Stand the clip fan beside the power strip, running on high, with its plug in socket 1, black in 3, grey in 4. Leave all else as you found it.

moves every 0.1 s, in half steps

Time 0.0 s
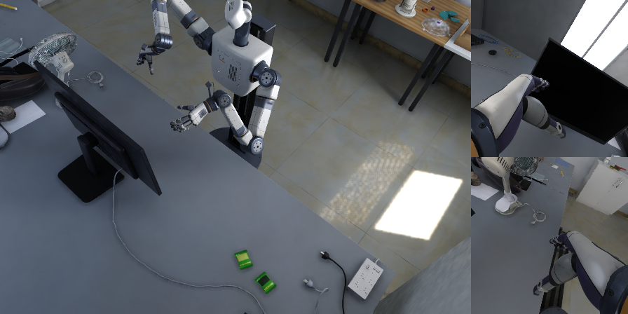C554 R410862656486595473430510571096t515488623i521606624m504606625r487607622l472604602e426787727 L462835549408537512516508598096t515512623i521394624m504394625r487393622l472396602e556888556

hold
R500496500 L500496500
R500482500e500482500 L500482500e500482500
R500464500e500464500 L500464500e500464500
R500450500e502452500 L500448500e498450498
R500446500e504452502 L502446500e494448498
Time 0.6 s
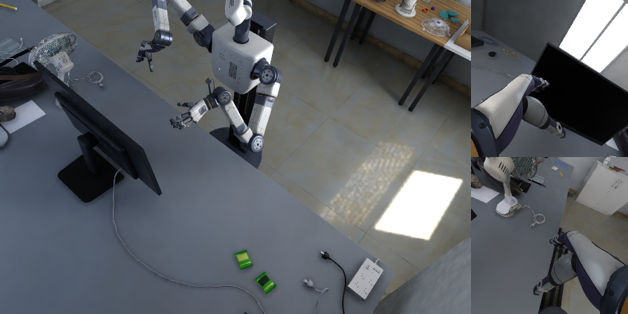C554 R410855656486595473430510571096t515488623i521606624m504606625r487607622l472604602e426781728 L462828549408537512516508598096t515512623i521394624m504394625r487393622l472396602e555882555

R500448500e502454502 L500450500e496452498
R500450500e502454502 L500452500e498452500
R500454500e500454500 L500454500e500454500
R500460500e498456498 L500458500e502458502
R500472500e494460496 L500470500e510466507
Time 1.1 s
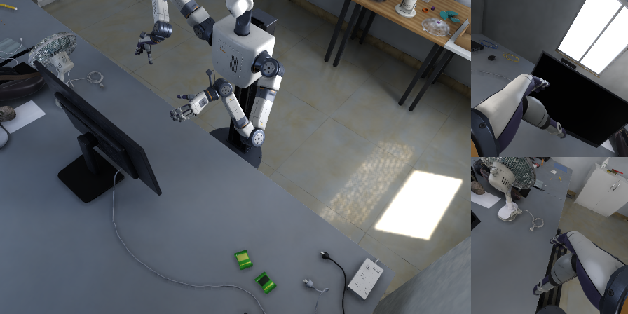C554 R410843656486595473430510571096t515488623i521606624m504606625r487607622l472604602e426769728 L462816549408538512516508598096t515512623i521394624m504394625r487393622l472396602e555870555

R500488500
hold
hold
hold
hold
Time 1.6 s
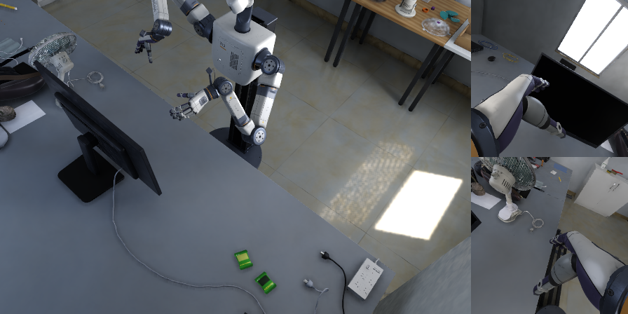C554 R410842656487595473430510571096t515488623i521606624m504606625r487607622l472604602e426767727 L462815549408538512516508598096t515512623i521394624m504394625r487393622l472396602e556868556

hold
Lm500503500
Li498500500m500520498r500513502l500503502
Li496500500m500547483r501546492l502524507
Li495500500m502555459r502561468l506556494
Lm502539454r502549450l507561465
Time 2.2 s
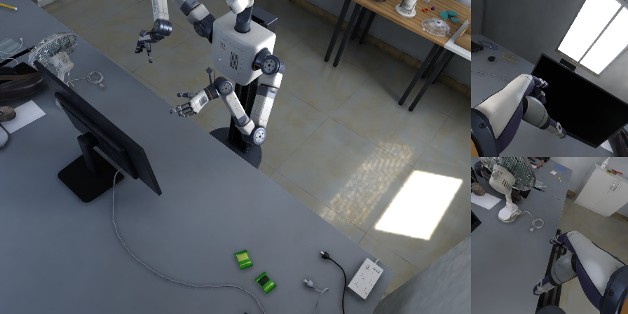C554 R410842656486595473430510571096t515488623i521606624m504606625r487607622l472604602e426767727 L462815549408538512516508598075t515512623i517395624m505449596r488450602l476440605e556868556

Li498500500m502515468r502521458l504537454
Ll501509465
Lm500500496l500500488
Lr500500495l501499495
Rm500497500
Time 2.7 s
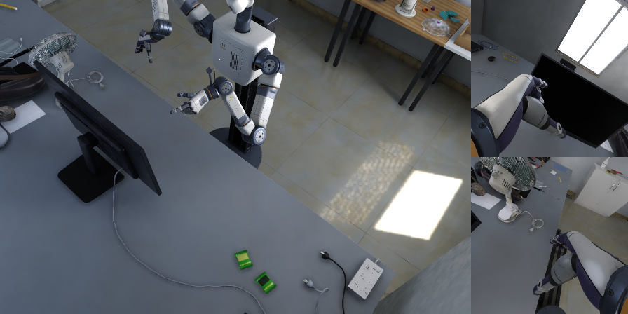C554 R410842656486595473430510571096t515488623i521606624m504606625r487607622l472604602e426767727 L462815549408537512516508598072t515512623i515395624m506456574r490460568l479461561e556868556

Ri498500500m500480498r500487501l500497502 Lr500499497
Ri496500500m501453483r500460494l502476507
Ri495500500m502444459r502439468l506444494
Rm502461454r503450451l507439465 Lr500500499
Ri498500500m501485468r502476457l504463454
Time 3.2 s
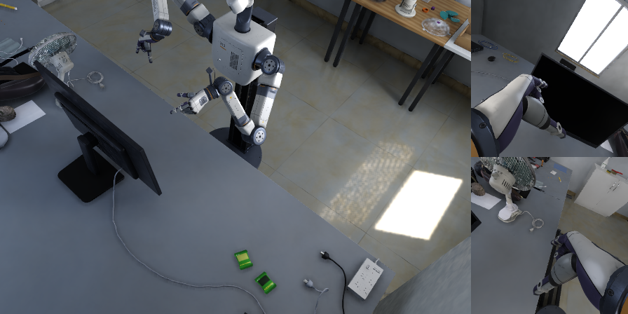C554 R410842656487595473430510571071t515488623i516604624m506544582r490541583l478540584e426767727 L462815549408538512516508598072t515512623i515395624m506456574r490460566l479461560e556868556

Rr501495478l501491465
Rm500500496l500500488
Rr500500495l501501495
Rr500501496e506488496
Rr500500498e515472491
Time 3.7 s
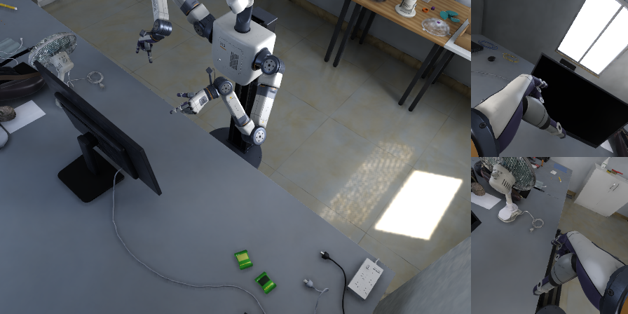C554 R410842656487595473430510571072t515488623i515605624m506544574r490540567l479539560e426766727 L462815549408538512516508598072t515512623i515395624m506456574r490460566l479461560e556868556

Rr500500499e523460486
R504502496496502496500t500508502i500493502r500500499e521466489 L498502500t500492502i500507502
R515512485487504485500t500512501i500489501 L492510499498502496500t500488501i500511501
R526526474476508472500t500511501i500488501 L486520499497506492500t500489501i500512501
R539542463465512457500t500511500i500488500 L482524499495506490500t500489500i500512500
